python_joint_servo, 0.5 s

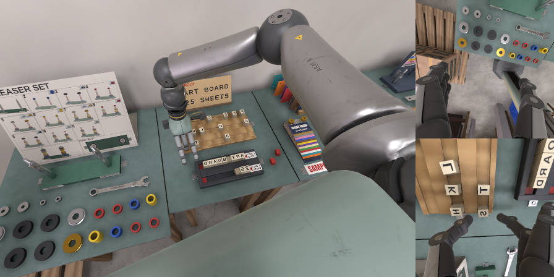R joints 91 18 -114 84 -68 7 -20, 534 -101 881, -8 0 -100, -99 7 8, 44, tips 0 -32 145, 23 101 131, 0 30 146, -23 103 129. L joints 11 129 -4 127 -71 35 -143, 347 444 1177, 0 0 -100, 0 -100 0, 126, tips 0 76 145, 23 -74 147, 0 -74 147, -23 -74 147. Torso joints 797. Base. Head -23 56. Camera 120 -26 1511, 51 -22 -83, -39 -92 0
right.servo_j([1.587, 0.318, -1.996, 1.471, -1.186, 0.123, -0.345])
right.gripper.move(0.044)
right.move_thumb(0.000, -0.032, 0.145)
right.move_index(0.023, 0.101, 0.131)
right.move_middle(0.000, 0.030, 0.146)
right.move_ring(-0.023, 0.103, 0.129)
left.servo_j([0.197, 2.251, -0.077, 2.215, -1.245, 0.613, -2.492])
left.gripper.move(0.126)
left.move_thumb(0.000, 0.076, 0.145)
left.move_index(0.023, -0.074, 0.147)
left.move_middle(0.000, -0.074, 0.147)
left.move_ring(-0.023, -0.074, 0.147)
torso.move(0.797)
base.move(0.000, 0.000, 0.000)
head.move(-0.402, 0.978)

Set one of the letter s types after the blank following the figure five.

right.servo_j([1.567, 0.314, -2.002, 1.456, -1.174, 0.112, -0.345])
right.gripper.move(0.036)
right.move_thumb(0.000, -0.027, 0.145)
right.move_index(0.023, 0.103, 0.129)
right.move_middle(0.000, 0.026, 0.146)
right.move_ring(-0.023, 0.103, 0.128)
left.servo_j([0.196, 2.251, -0.077, 2.214, -1.245, 0.613, -2.492])
head.move(-0.400, 0.977)
